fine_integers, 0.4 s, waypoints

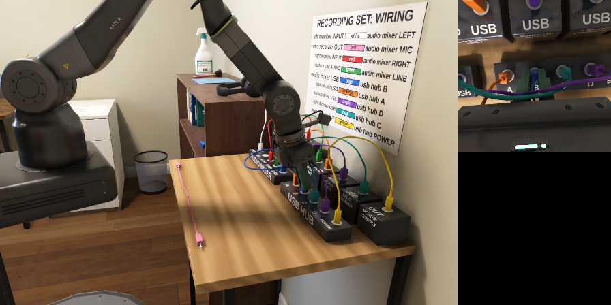R 570 -337 816, 32 -11 -94, -32 -95 0, 11. Base. Camera 19 -835 1153, 52 79 -34, 84 -55 0
57019,-33712,81606,29970,-4927,5193,1087,0,0,0

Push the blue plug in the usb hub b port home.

56973,-33721,80838,29977,-4931,5198,0,-20,2,0
